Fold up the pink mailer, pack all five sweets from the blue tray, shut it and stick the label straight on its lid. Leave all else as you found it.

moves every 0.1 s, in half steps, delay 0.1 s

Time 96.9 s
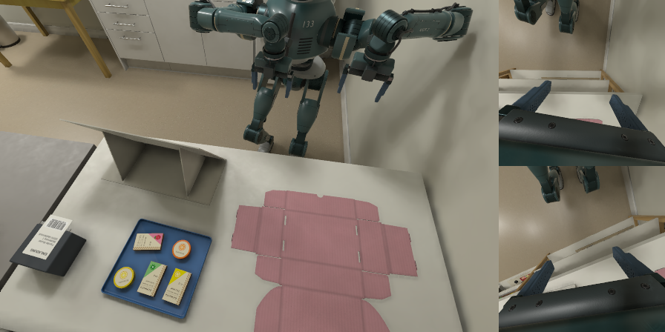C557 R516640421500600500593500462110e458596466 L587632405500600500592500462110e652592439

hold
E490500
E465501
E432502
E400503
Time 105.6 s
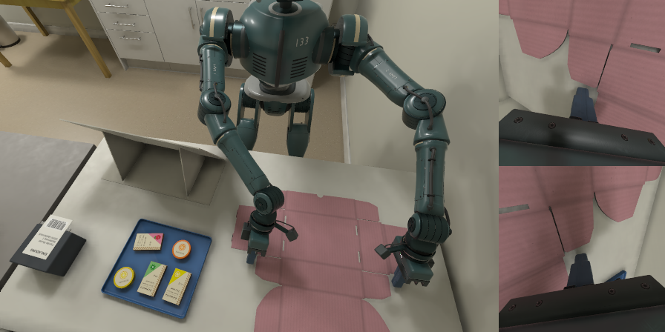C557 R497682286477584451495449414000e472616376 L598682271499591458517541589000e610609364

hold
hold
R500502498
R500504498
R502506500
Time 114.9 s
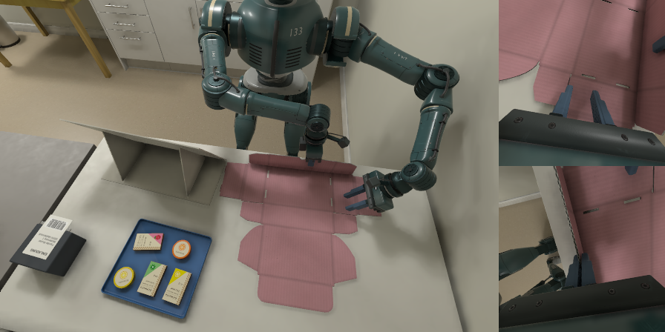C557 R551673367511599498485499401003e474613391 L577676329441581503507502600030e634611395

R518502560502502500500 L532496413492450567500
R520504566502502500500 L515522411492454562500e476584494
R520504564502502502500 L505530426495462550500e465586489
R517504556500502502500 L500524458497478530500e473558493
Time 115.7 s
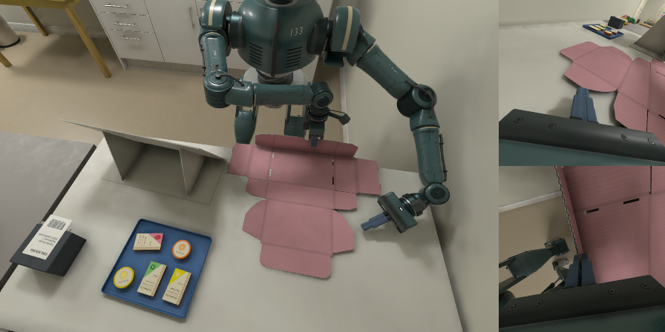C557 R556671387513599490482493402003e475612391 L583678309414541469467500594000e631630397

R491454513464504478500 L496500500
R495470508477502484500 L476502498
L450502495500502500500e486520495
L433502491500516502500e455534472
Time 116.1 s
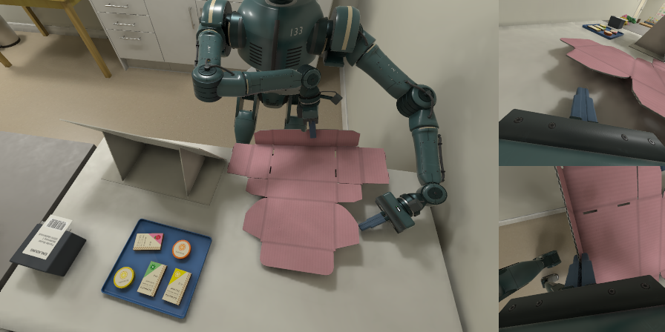C557 R555663389524593471478476405003e468606391 L580678309414541470467500594000e631630396

R502500500 L427502489499532506500e411534443
R502510500498500504500 L433502490499534506500e396520436
R508532501494502518500 L458500496500522504500
R512548501493502527500
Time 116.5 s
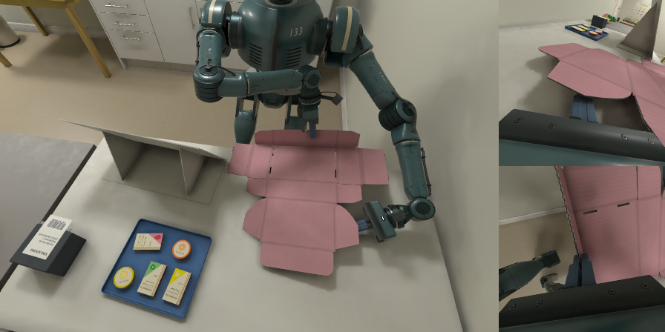C557 R555665389521593470479475406003e469606391 L565678307408538487486500599000e616636387

R514550503491500527500
R508538505492500521519
R504520504495500512500
hold
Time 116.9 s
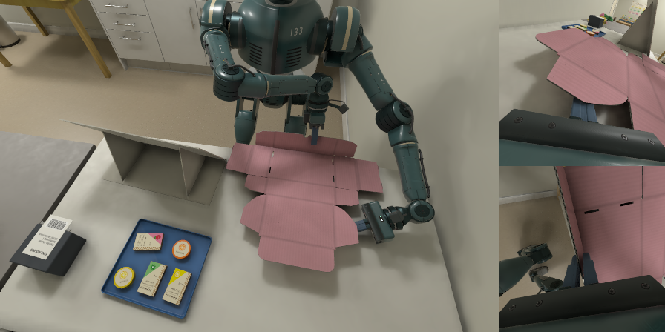C557 R558674390504593464483465408017e484607393 L565678307408537488487500599000e612636386

hold
R499496508502498500518
R496484526
R488462541500500500518
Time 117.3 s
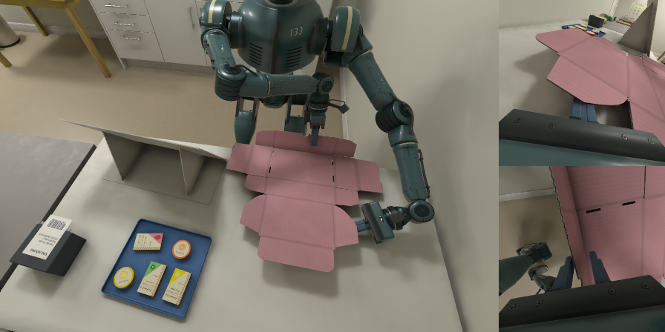C557 R557673391504594465483466407035e484606393 L565678307408537488487500599000e612636386

R478434544
R463420527500504496500
R441430484501516486500
R423452448502526474540e380500491
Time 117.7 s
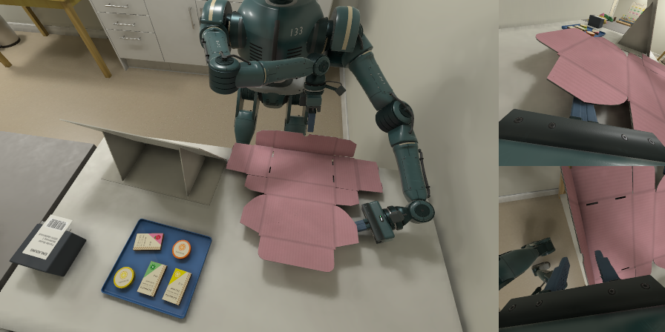C557 R552660398506593464481466408049e480600392 L565678307408537488487500599000e612636386

R408476431503532470540
R400498432503532470540
R393516442503532470540
R390528453503530470533
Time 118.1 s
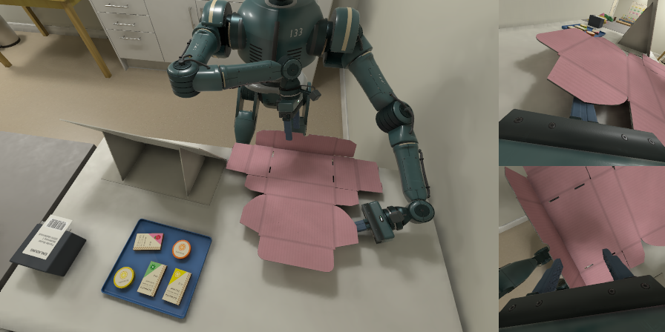C557 R532656384518591464454475415080e453602392 L565678307408537488487500599000e613636386

R391540459503530470500
R399552466503532470500
R410572475503532470500
R421580482503530472500
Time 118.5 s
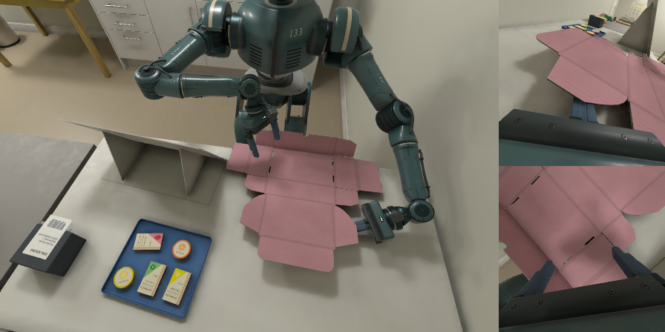C557 R510665377529587461432490427108e423614404 L565678307408537488487500599000e613636386

R437574488502524476500
R457560492500518484500e459534554
R478550496499510492500
R494542499
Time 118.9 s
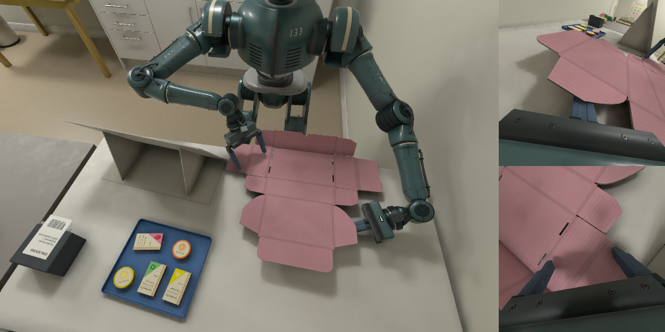C557 R499679375535583456421501439108e408625419 L565678307408537488487500599000e613636386

R500534500 L500502500
R498536500
R498538500
hold
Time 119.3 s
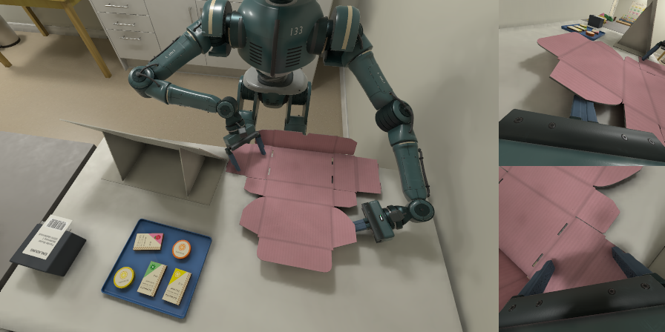C557 R499681375536581454421501439108e408627421 L565678308408537488487500599000e612636386

hold
hold
L494494499500502498500
L492484503500504496500
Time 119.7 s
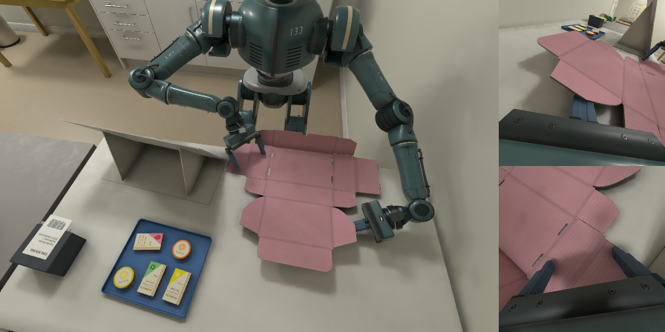C557 R499681375536581454421501439108e407628421 L565678308408537488487500599000e612636386

L495456514503510494500e527486511
L504428522503512494500
L509414537500516496500
L511414549500518498500
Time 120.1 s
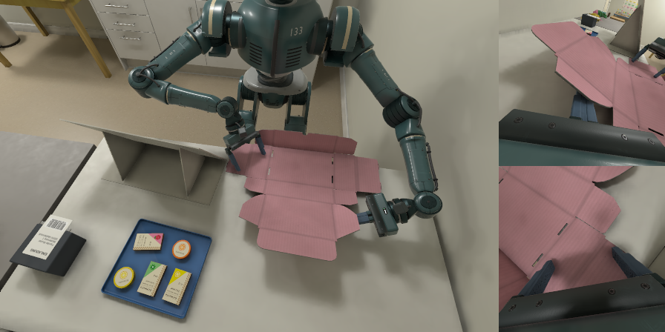C557 R499681375537581454421501439108e407628421 L565667312409541494494500600000e618633387

L514424562500520496500
L515432574501520492500
L518440586501522490500
L519450596499524488500e558460548
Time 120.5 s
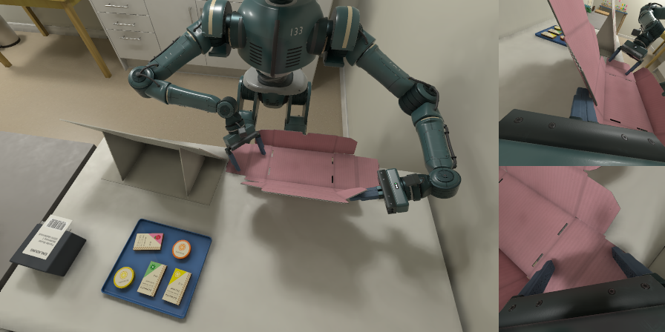C557 R499681375537581454421501439108e407628421 L568652326411545506507500600000e630627394

L520464602499524488500
L520478604499522486500
L520496604499520486500
L520512602497520488500
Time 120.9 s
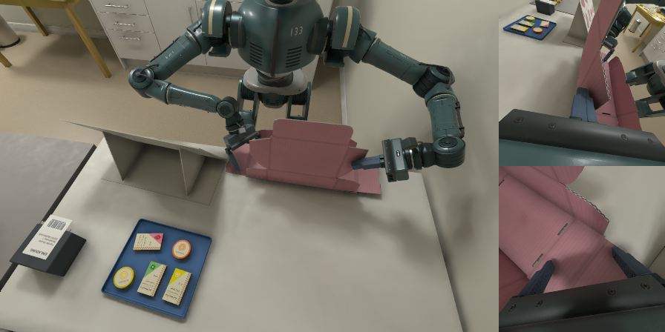C557 R499681375536581454421501439108e407628421 L573644348418554519523501597000e642619406

L521530598499520492500
L519542592500522498500
L516554582502522500500
L513562572502520500500
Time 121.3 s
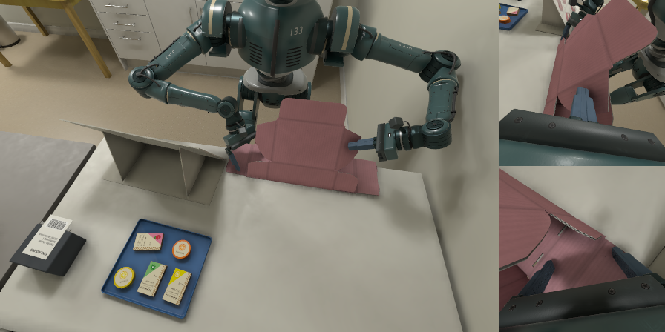C557 R499682375536581453421500439108e408628421 L577651368424558529536501593000e649615418

L511564555502516500500
L508558539502512500500
L506542525
L502514504
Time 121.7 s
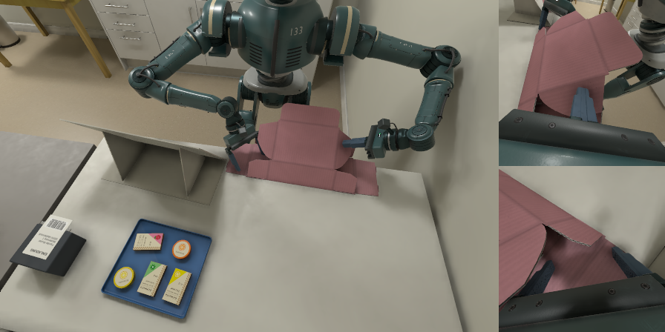C557 R499682375536581453421500439108e407628421 L579662379427557537546501589000e652614424

L486452454502490498500
L471394401502478498500
L471388361500472500500e467512426
L481422343500470500500
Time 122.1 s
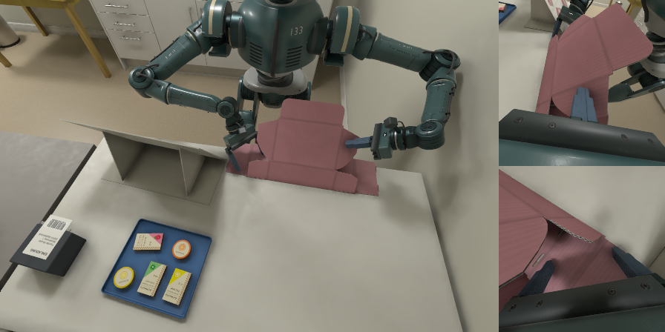C557 R499682375537581453421500439108e407628421 L576650368424557530537500593000e650616420

L492466334500470500500
L500498335500470500500
L510534352500476500500
L519560369500480498500
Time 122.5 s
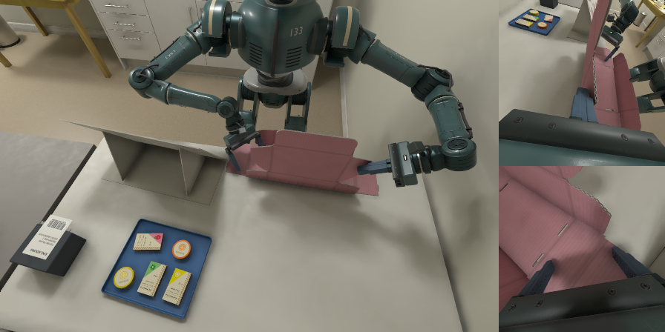C557 R499682375536581454421500439108e407628421 L575644336420558515518500598000e639619402

L529578406499486490500
L539582451498494482500
L537584493498498480500e502504504
L524586520498498484500e526512525
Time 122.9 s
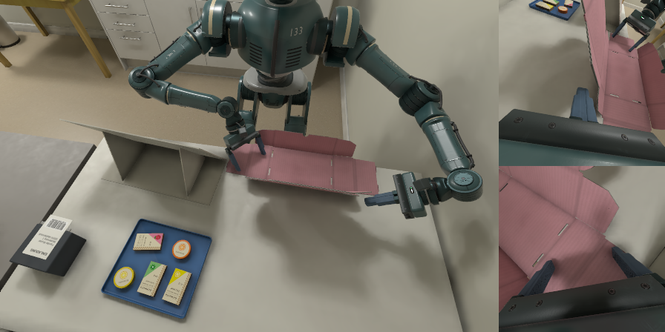C557 R499682375536581454421500439108e407628421 L582659321424564510512500599000e627623390

L511578531497498490500
L501566532499498494500
L498542522500500496500
L499520510
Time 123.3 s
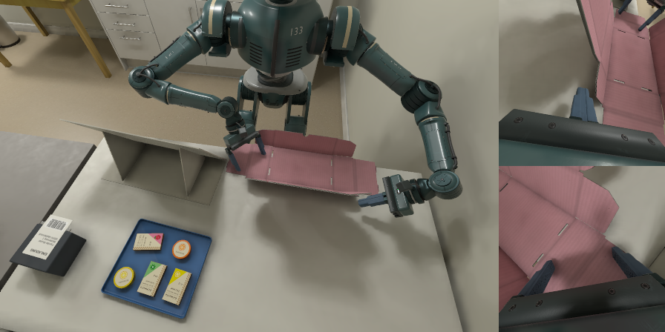C557 R499682375536581454421500439108e407628421 L583674328428569508511500599000e632626396

L500506500
hold
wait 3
L499504494
L499506492
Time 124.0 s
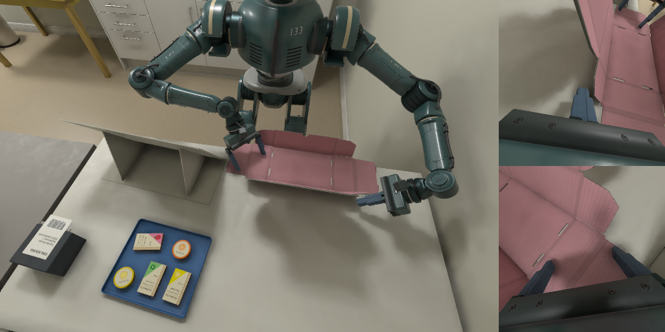C557 R499682375536581454421500439108e407628421 L583675329428569508512500599000e633626397

hold
hold
L498502498
L498504502
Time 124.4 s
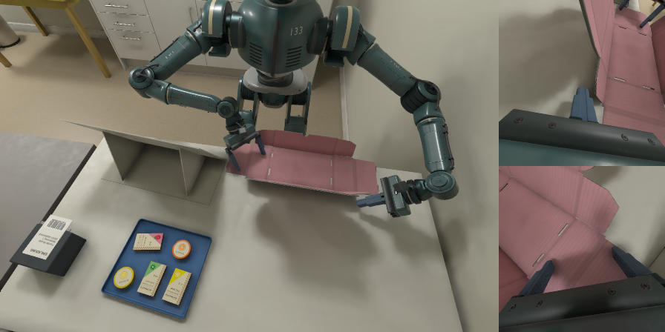C557 R499682375536581454421500439108e407628421 L583675328428569508512500599000e632627397

L488526523501498508500
L479548548502498516500
L488530557503492514500
L499494554501488508500
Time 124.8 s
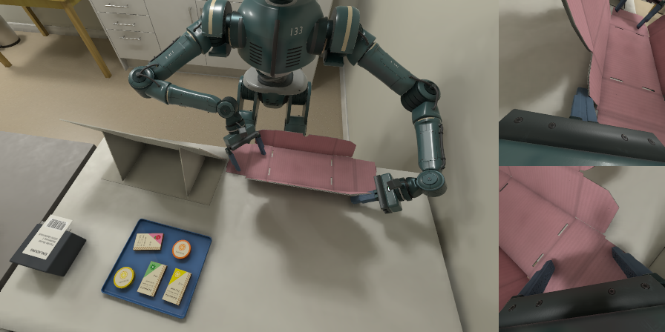C557 R499682375536581454421500439108e407628421 L581680335424564507510500599000e635629401

L493474554502484504500
L483470553502482502500
L465474547500478502500
L448480541500476502500
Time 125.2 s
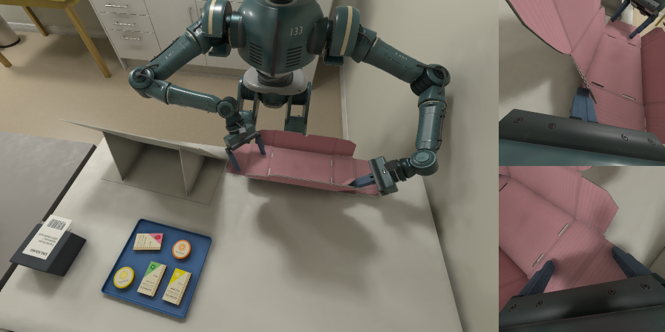C557 R499682375536581454421500439108e407628421 L579675346422562498498500600000e646624414

L437492526502476500500
L433502510502476500500
L438512494502476500500
L447516485502476500500
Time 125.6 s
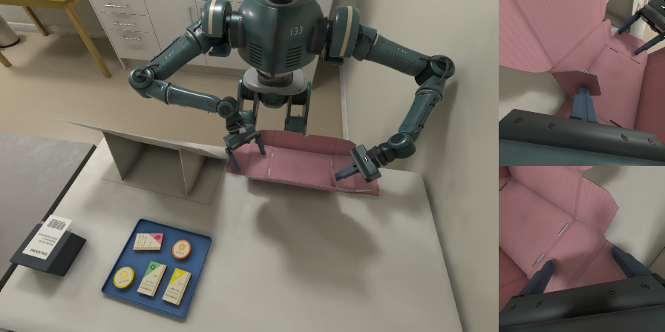C557 R499682375536581454421500439108e407628421 L566674351423562484479500598000e649620420

L462520478500476500500
L472520477500478500500
L482516480500480500500
L491510487500488500500
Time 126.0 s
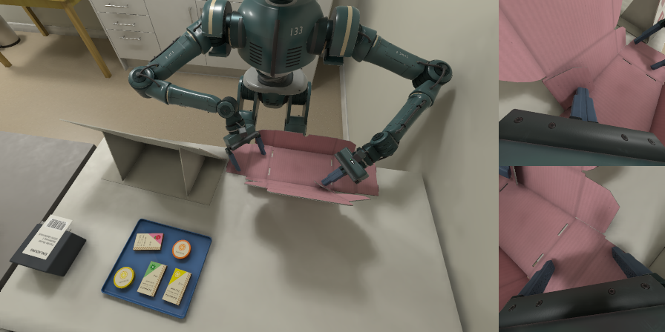C557 R499682375536581454421500439108e407628421 L559677347427562471463500593000e647623417

L515496508502510500500
L544480526502534500500
L576476519500544500500
L596484507500544500500
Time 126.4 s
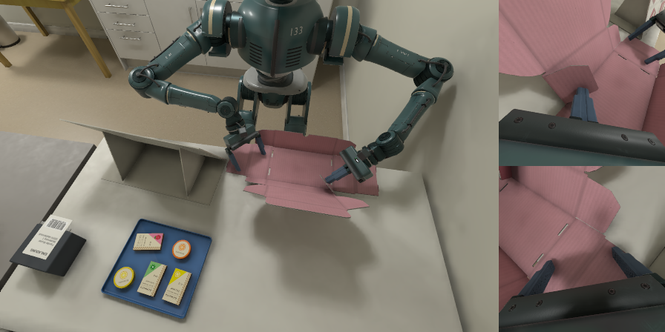C557 R499682375536581454421500439108e408628421 L564674350424562480474500597000e648622418

L610496529501540490500
L618504564502536480500
L616510587500532476500
L607512597500526478500
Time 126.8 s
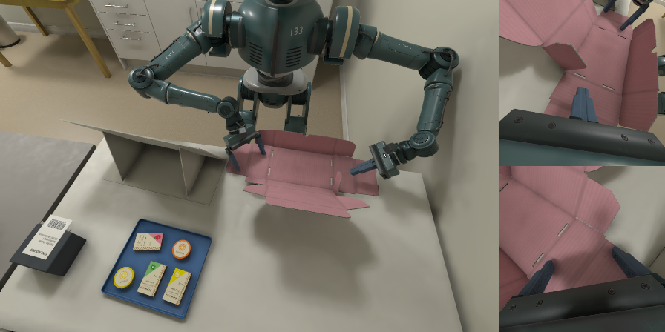C557 R499682375536581454421500439108e407628421 L587674359428569500501501600000e652616424

L582516606501512486500
L554516606503498494500e510422579
L527512571502494498500e504448559
L509504527
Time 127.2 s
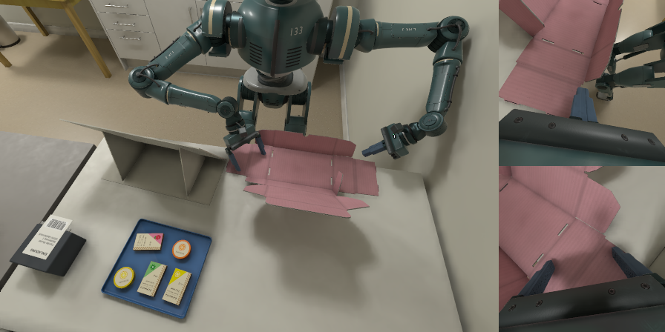C557 R499682375536581454421500439108e407628421 L602676381434575504506500600000e655600439

hold
hold
L496514544502498502500
L484528583502496504500
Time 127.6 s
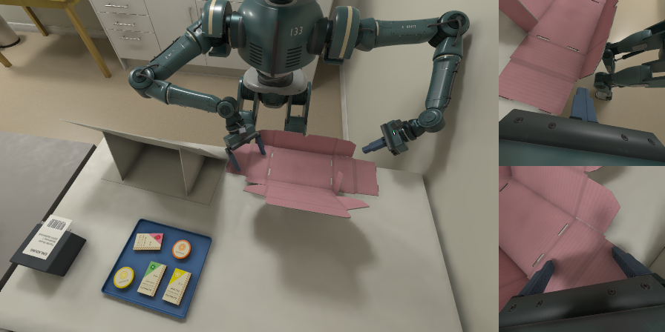C557 R499682375536581454421500439108e407628421 L602677385433574504505500600000e655596444

L452538558499496506500
L426536497499500506500
L435506444501512508500
L461470420503522510500
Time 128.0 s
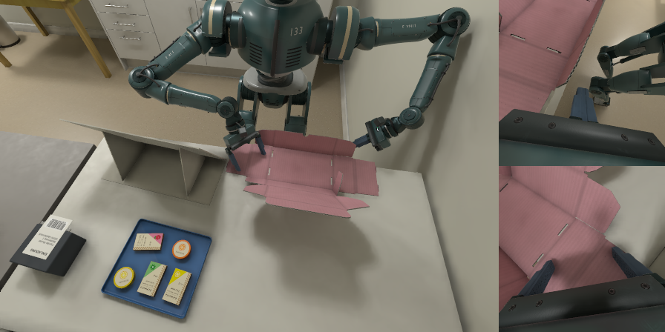C557 R499682375536581454421500439108e407628421 L592683391430571503505501600000e655596444

L471458423503530510500
L461464442503532512500
L445474463503530512500
L434482478503528512500
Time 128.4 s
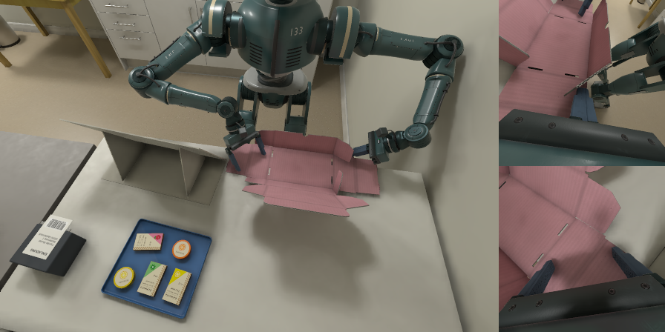C557 R499682375536581454421500439108e407628421 L583675376427564522528500596000e653613428

L432494497503526508500
L439502510502522502500
L448510523500522500500
L459516530500522500500e486512475
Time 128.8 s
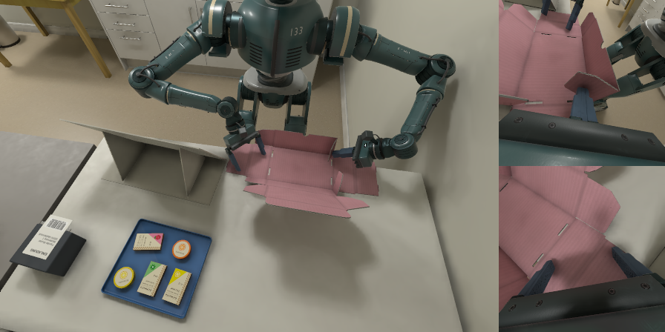C557 R499682375536581454421500439108e407628421 L572674377429562534543500590000e650620420

L471518529500522500500e488512479
L482516524500520500500
L488516519502516500500
L497510510502510500500
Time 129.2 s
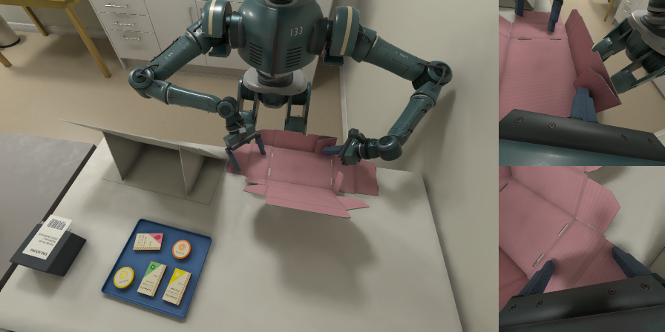C557 R499682375536581454421500439108e407628421 L566677383435562544557500582000e647623416

L512494479500488500500
L533480453500468500500
L563478446500460500500
L583484450502462500540
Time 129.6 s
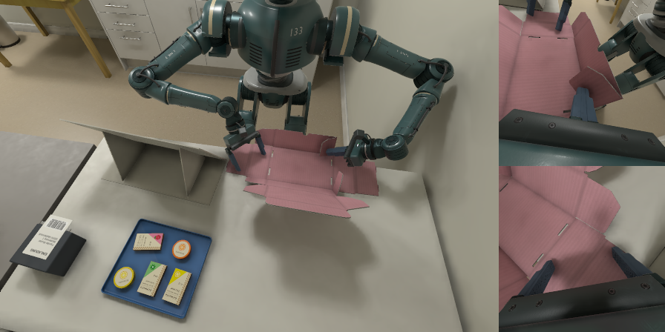C557 R499682375536581454421500439108e407628421 L570674379430562536547500588000e648621417

L583468430502460504540
L569452410501460506540
L541462432501474506540
L513486471502490502540
